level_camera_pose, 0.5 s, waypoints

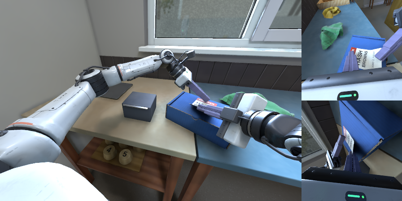R 199 242 322, -22 41 89, -40 79 -46, 0. L 254 249 406, 75 62 -25, -31 0 -95, 0. Base. Head 34 33. Camera 351, 0 54 84, 100 0 0
R550560331478541589460579454000 L564562352575562475469500405000 B500500500 E500500

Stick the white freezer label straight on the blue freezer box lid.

L564564352575562475469500405000
